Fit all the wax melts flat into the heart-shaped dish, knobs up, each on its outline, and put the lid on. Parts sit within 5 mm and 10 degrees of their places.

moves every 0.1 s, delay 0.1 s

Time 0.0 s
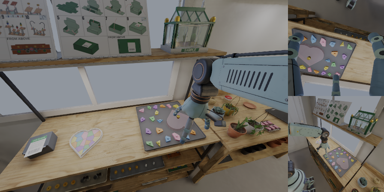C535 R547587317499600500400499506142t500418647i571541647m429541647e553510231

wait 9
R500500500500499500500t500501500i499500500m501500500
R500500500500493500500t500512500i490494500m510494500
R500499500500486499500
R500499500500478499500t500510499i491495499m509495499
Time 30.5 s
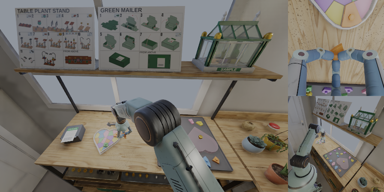C535 R458661351501600500549499587008t500486632i511506631m491505632e506553293

R481511493
R494507497
R499503500
hold
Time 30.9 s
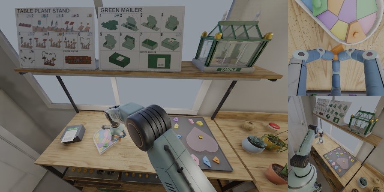C535 R452664348500600500551500586008t500486632i511506631m491505632e503556293

hold
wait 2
B500503500
B500508500
B499514500
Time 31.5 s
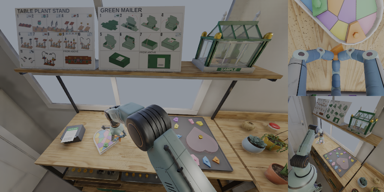C535 R452664349500600500551500586008t500486632i511506631m491505632e502556293

Ri493495495m506495495 B499520500
B499525500
B500529500
B500532500
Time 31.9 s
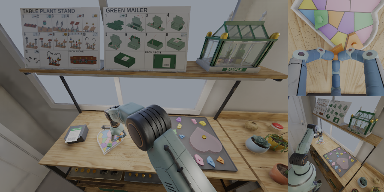C535 R452664349500600500551500586008t500486632i511506631m491505632e501556293

B499534500
B499535501
B499535501
B499535500
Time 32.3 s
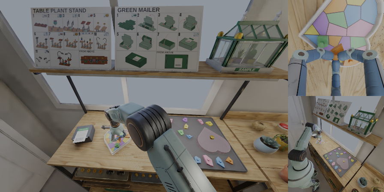C535 R452664349500600500551500586008t500486632i511506631m491505632e501556293

B499533500
B499530500
B500526500
B500521500
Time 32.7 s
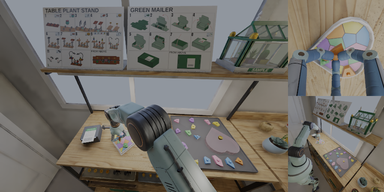C535 R453664349500600500551500586008t500486632i511506631m490505632e502556293

B500516500
B500511500
B500506500
hold
